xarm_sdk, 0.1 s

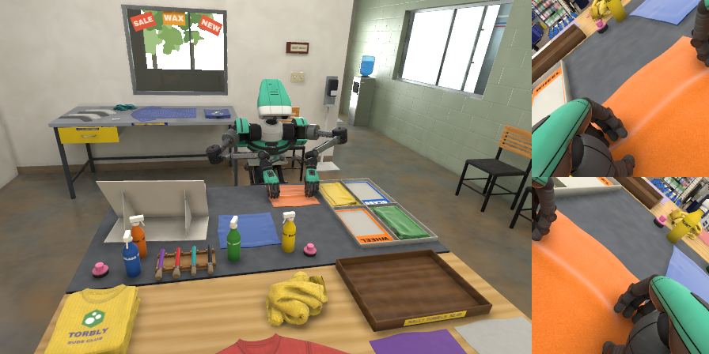R 617 -84 17, 3 7 -100, 99 16 4, 39, tips 15 19 124, 21 73 125, 4 74 125, -13 71 122, -27 73 109. L 623 101 17, 3 -8 -100, -99 15 -4, 26, tips 16 -30 123, 21 -69 125, 4 -74 126, -13 -68 122, -28 -71 110. Base. Camera 2095 -459 806, -89 19 -41, 20 98 4
right.set_servo_cartesian([617.2, -84.1, 17.2, 177.9, -3.7, 99.2])
right.set_gripper_position(349)
right.move_thumb(15.1, 18.7, 124.2)
right.move_index(21.1, 72.5, 125.3)
right.move_middle(4.1, 73.7, 125.1)
right.move_ring(-12.7, 71.2, 121.6)
right.move_little(-27.3, 73.3, 108.9)
left.set_servo_cartesian([623.5, 101.1, 16.6, -177.8, -4.3, -98.9])
left.set_gripper_position(232)
left.move_thumb(15.8, -30.2, 123.1)
left.move_index(20.8, -69.1, 125.2)
left.move_middle(4.1, -73.8, 125.5)
left.move_ring(-12.6, -68.3, 121.8)
left.move_little(-27.9, -70.8, 109.5)
base.move(0.0, 0.0, 0.0)

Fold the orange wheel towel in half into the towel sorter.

right.set_servo_cartesian([619.0, -84.6, 10.8, 177.7, -3.6, 99.2])
right.set_gripper_position(376)
right.move_thumb(15.0, 17.8, 124.3)
right.move_index(21.1, 75.6, 125.0)
right.move_middle(4.1, 75.7, 124.9)
right.move_ring(-12.7, 75.6, 121.6)
right.move_little(-27.2, 77.8, 108.9)
left.set_servo_cartesian([622.9, 102.3, 10.7, -178.5, -4.3, -98.7])
left.set_gripper_position(382)
left.move_thumb(14.8, -16.8, 124.1)
left.move_index(20.8, -76.2, 125.2)
left.move_middle(4.1, -75.0, 124.9)
left.move_ring(-12.6, -75.6, 121.7)
left.move_little(-27.7, -77.6, 109.5)
base.move(-0.1, 0.0, 0.0)
